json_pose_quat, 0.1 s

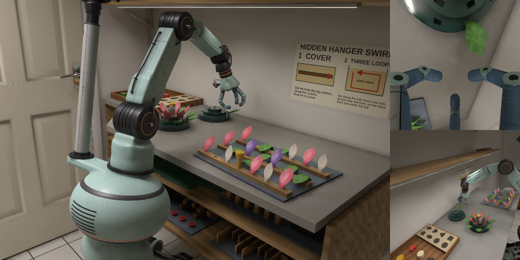R 556 -52 94, 20 -28 -94, 72 -61 34, 48, tips 0 -32 133, 28 16 133, -28 16 133. Base. Camera -830 -818 499, 77 55 -32, 59 -81 2
{"arm": {"position": [0.556, -0.052, 0.094], "rotation": [0.171, 0.897, 0.407, 0.035], "gripper": 0.048, "thumb": [0.000, -0.032, 0.133], "index": [0.028, 0.016, 0.133], "middle": [-0.028, 0.016, 0.133]}, "base": [0.000, 0.000, 0.000]}

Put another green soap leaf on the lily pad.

{"arm": {"position": [0.515, -0.096, 0.098], "rotation": [0.153, 0.934, 0.318, 0.051]}}
